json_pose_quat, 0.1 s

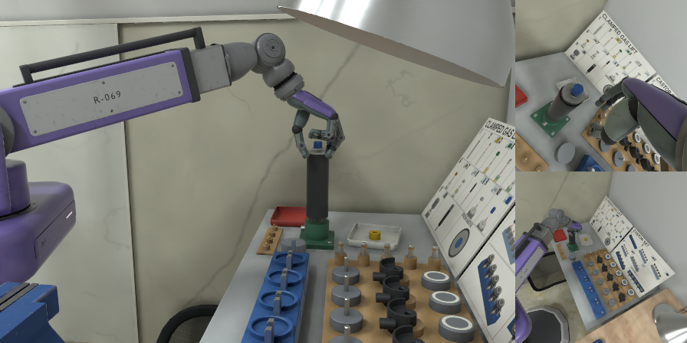R 639 210 214, 0 -1 -100, 100 -5 0, 33, tips 15 23 122, 24 71 123, 6 71 123, -9 31 78, -18 32 70. Camera 409 -803 392, 10 97 -21, 99 -10 -1
{"arm": {"position": [0.639, 0.210, 0.214], "rotation": [0.002, 0.725, 0.688, -0.004], "gripper": 0.033, "thumb": [0.015, 0.023, 0.122], "index": [0.024, 0.071, 0.123], "middle": [0.006, 0.071, 0.123], "ring": [-0.009, 0.031, 0.078], "little": [-0.018, 0.032, 0.070]}}

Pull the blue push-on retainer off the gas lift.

{"arm": {"position": [0.650, 0.227, 0.238], "rotation": [0.000, 0.676, 0.737, 0.001], "gripper": 0.031, "thumb": [0.015, 0.026, 0.121], "index": [0.024, 0.070, 0.123], "middle": [0.006, 0.069, 0.122], "ring": [-0.008, 0.031, 0.077], "little": [-0.018, 0.032, 0.071]}}
